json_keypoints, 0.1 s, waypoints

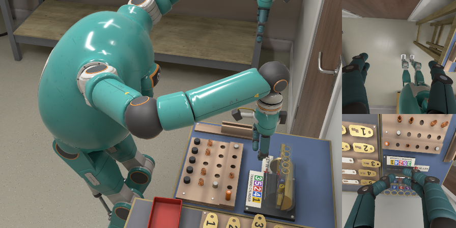R 540 -336 159, 1 2 -100, -14 99 2, 15, tips 0 -16 145, 12 15 146, -12 15 147. L 495 223 203, 0 0 -100, 0 -100 0, 126, tips 0 75 145, 12 -74 147, -12 -74 147. Base. Camera 492 -1180 974, -17 74 -65, 98 22 0
{"right": {"points": [538.4, -338.6, 279.1, 542.1, -353.5, 158.8, 537.1, -319.3, 159.4], "thumb": [0.0, -16.3, 145.3], "index": [11.5, 15.2, 146.4], "middle": [-11.5, 15.5, 146.8]}, "left": {"points": [495.2, 223.1, 323.0, 495.3, 149.9, 203.1, 495.1, 296.0, 203.0], "thumb": [0.0, 75.1, 145.4], "index": [11.5, -74.1, 146.5], "middle": [-11.5, -74.1, 146.5]}, "base": [0.0, 0.0, 0.000]}

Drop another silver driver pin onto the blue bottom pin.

{"right": {"points": [491.2, -343.2, 252.9, 493.6, -356.3, 132.4, 488.8, -322.7, 133.5], "thumb": [0.0, -16.4, 145.3], "index": [11.5, 14.9, 146.3], "middle": [-11.5, 15.0, 146.7]}, "left": {"points": [494.7, 223.3, 323.1, 494.9, 150.2, 203.1, 494.6, 296.3, 203.1]}, "base": [0.2, 0.4, 0.000]}
